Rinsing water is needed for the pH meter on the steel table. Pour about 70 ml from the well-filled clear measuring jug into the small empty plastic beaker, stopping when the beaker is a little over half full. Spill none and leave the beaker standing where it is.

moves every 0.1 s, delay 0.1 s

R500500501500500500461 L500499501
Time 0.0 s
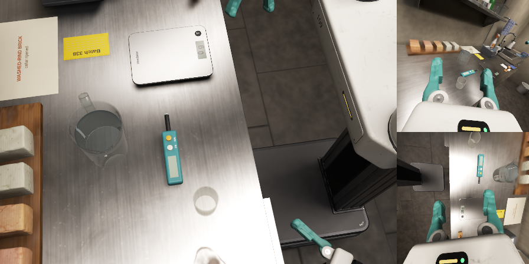C566 R526660380487590458413470461072e565630471 L535670272412507547547495588072e623603265

R498501500500501500500
R495503499499502500500
R486508498497506500500 L501500500
R474515496495510499500
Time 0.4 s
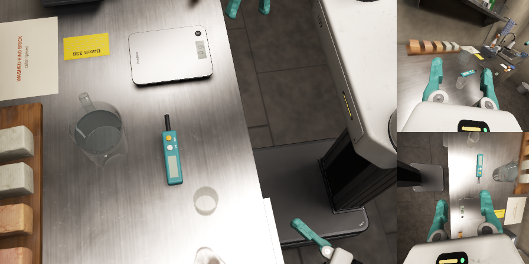C566 R523662380486589458412469464036e565630471 L535670272412507547547495588072e623603265

R464520494493514499500
R458523493492517499500
R455525492492519499500
R454526493492519499500
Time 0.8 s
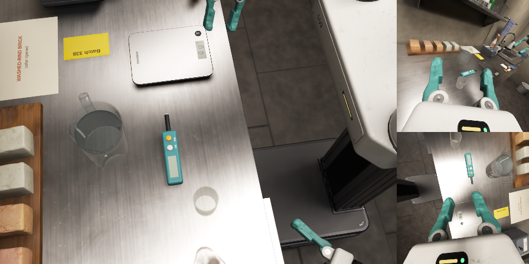C566 R510670377480586453406469484033e560631470 L535670272412507547547495588072e623603265

R454526493491518500500
R454526493491519500500
R454525493491519500500e479517488
R455525493492519499500e480521487
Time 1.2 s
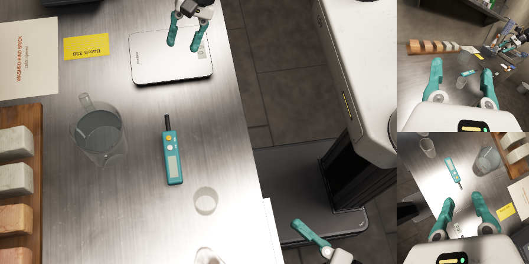C566 R491680374469581450405471512033e552635466 L535670272412507547547495588072e623603265

R457524494492518499500
R461523495492519500500
R466521497491519500500
R472518499491519500500
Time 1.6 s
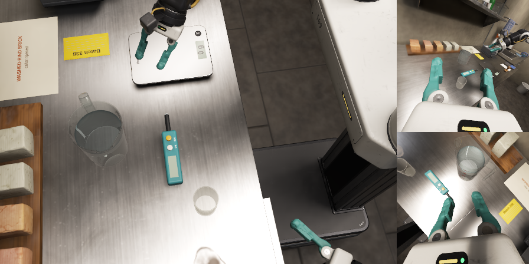C566 R472691371456575451412476541033e543645459 L535670272412507547547495588072e623603266

R476516501491519499500
R478515501491519499500
R478515501492519499500
R478515501492518500500e497528487
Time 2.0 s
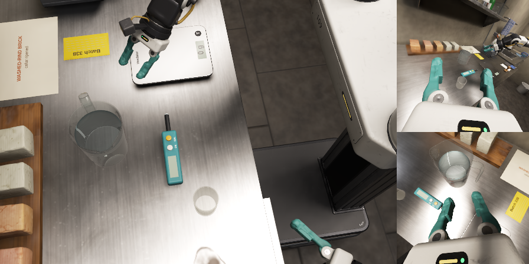C566 R464698371447571454423483562033e541651456 L535670272412507547547495588072e623603266

R478515501492519500500
R478516501491519499500
R479515501491518499500
R480514501492517499500
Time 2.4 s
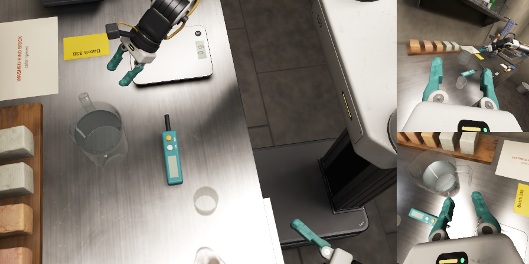C566 R454704371437567460441492581033e540661451 L535670272412507547547495588072e623603265

R483512502494515500500
R488508502495511500500
R495504501497507500500
R499501501
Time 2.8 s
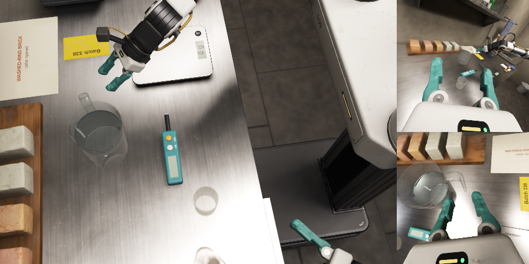C566 R448709372431565467456500590033e539668445 L535670272412507547547495588072e623603265

hold
hold
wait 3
R501497502
hold
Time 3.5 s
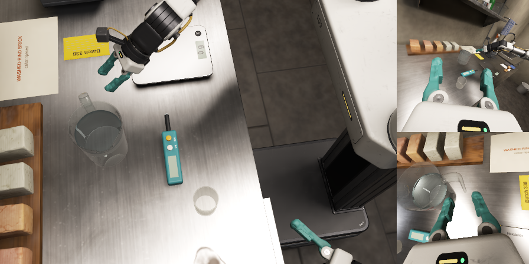C566 R448709371431565468458500591033e539669444 L535670272412507547547495588072e623603265

hold
hold
R497502498500499500500
R493506496
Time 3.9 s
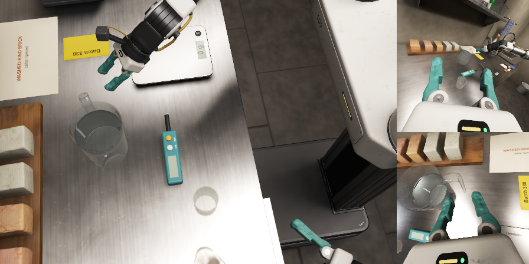C566 R448709372431565468458500591033e539669444 L535670272412507547547495588072e623603265

R485513492500499501500
R479518490500498501500
R477520488
R479519489
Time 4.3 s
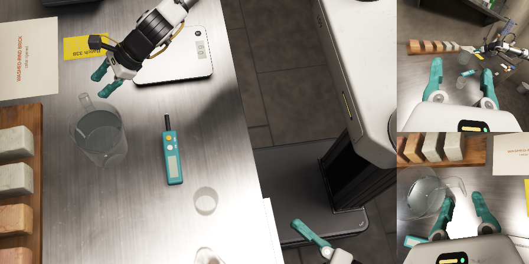C566 R442714369431564467456500590033e535669439 L535670272412507547547495588072e623603265

R482517491
R486514493
R489510495
R493507497
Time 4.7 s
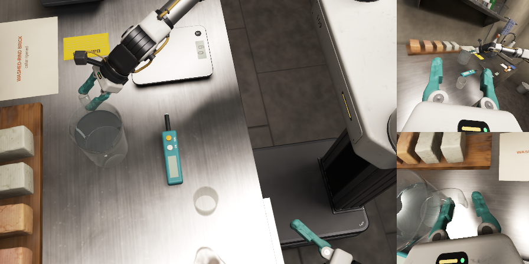C566 R434721364431564466456500590033e530668429 L535670272412507547547495588072e623603265

hold
R500500501
hold
hold
R499500501499500500467
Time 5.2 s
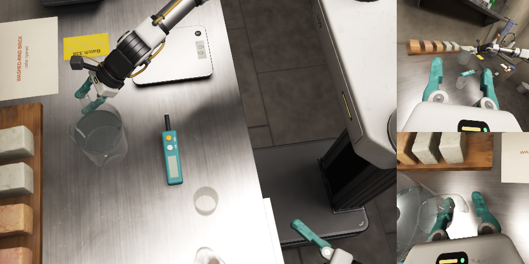C566 R432723363431564466456500590033e529668426 L535670272412507547547495588072e623603265

R498501501499501500500
hold
hold
hold
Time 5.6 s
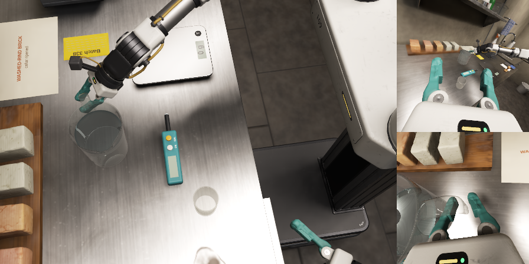C566 R431724363431564466456500590009e528668425 L535670272412507547547495588072e623603265

hold
hold
R501499502500500500500
hold
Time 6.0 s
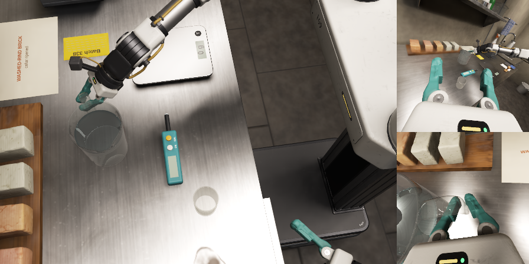C566 R431724363431564466456500590008e528668425 L535670272412507547547495588072e623603265

hold
hold
R501499502498501499500
R501498502495502497500
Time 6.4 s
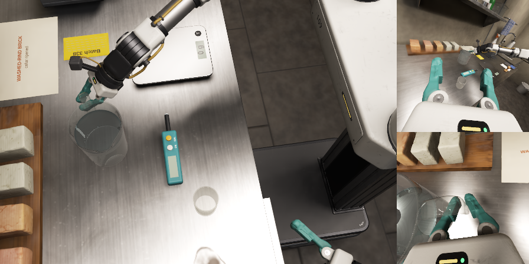C566 R431724363431564466456501590008e528668425 L535670272412507547547495588072e623603265

R501498502492504496500
R501498502489506495500e503506500
R501497502488507494500
R501496501487507494500
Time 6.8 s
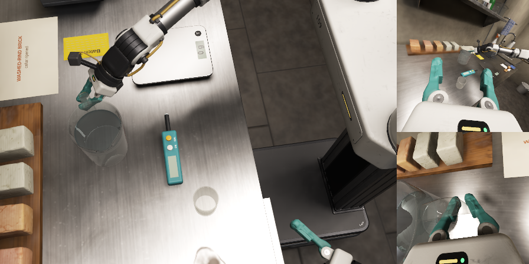C566 R431724364433564463463514592008e529669425 L535670272412507547547495588072e623603265

R502494501486507494500
R502490500487506495500
R503485498488504495500
R505479494491501496500
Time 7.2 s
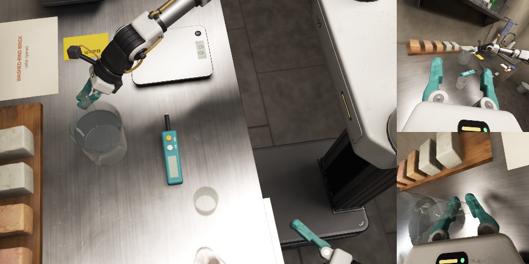C566 R431722364434563459472531591011e530671426 L535670272412507547547495588072e623603265

R508474490493497497500
R509472488496494498500
R509475488497493499500
R507482490498494499500
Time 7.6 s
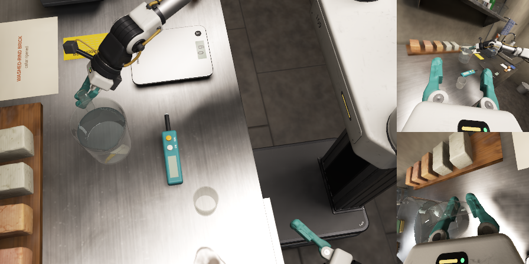C566 R433713359438562452469536588012e530668428 L535670272412507547547495588072e624603266

R506488493497496499500
hold
hold
hold
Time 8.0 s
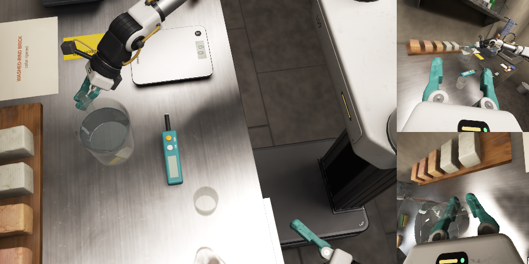C566 R434710357440562449464536586012e529667429 L535670272412507547547495588072e623603265

R503497501497500497500
hold
R503496499496499497500
R505495496496497498500
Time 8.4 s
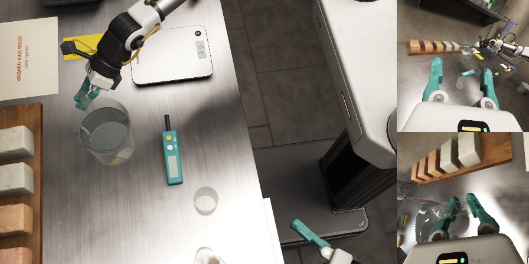C566 R434710357440562449464537586012e529667429 L535670272412507547547495588072e623603265

R508494489496494499500
R511493482497490499500
R514492475496486499500
R517491470496484499500e497504486
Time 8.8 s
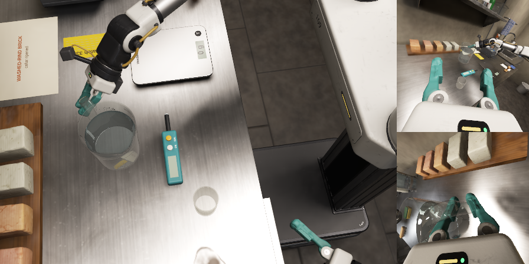C566 R437709351446561442455538581012e528666427 L535670272412507547547495588072e624603265

R519492467497483499500e496504482
R520493467497482499500e495502480
R519493469498481500500e495500478
R519493470498481500500e496500476
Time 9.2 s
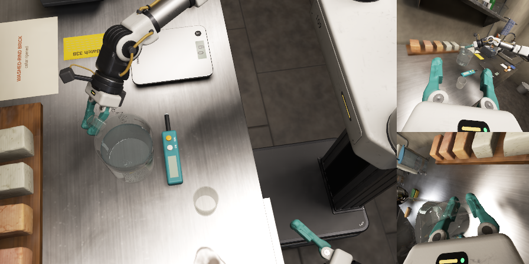C566 R443707337462559429436538566012e527667421 L535670272412507547547495588072e624603266

R519492470499482500500e495498474
R519492470499483501500
R518490471499483503500
R517490473500483504500
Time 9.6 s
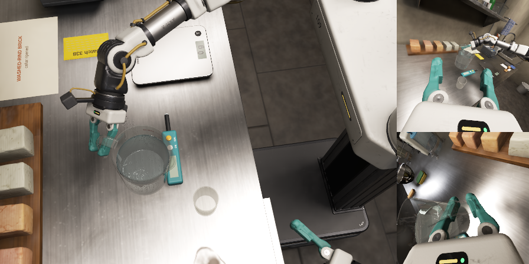C566 R450706324478559422419534548012e525667412 L535670272412507547547495588072e623603265

R517489474501484505500
R517490475501486506500
R516492477501489507500
R514494478500491507500
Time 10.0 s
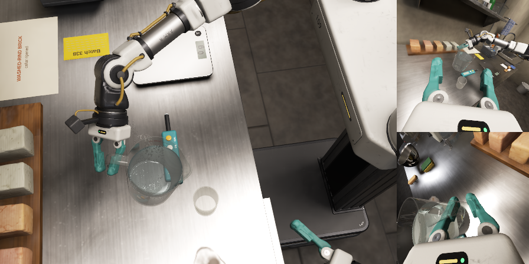C566 R456703313489559420407523530013e524664403 L535670272412507547547495588072e624603266

R512496482500493507500
R511497485500496507500
R508498490500497504500
R506498495500498501500
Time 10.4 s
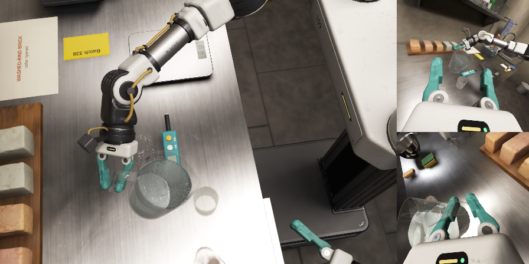C566 R459703304487557419403508522013e524664400 L535670272412507547547495588072e624603266

R504497500
hold
R502496503
hold
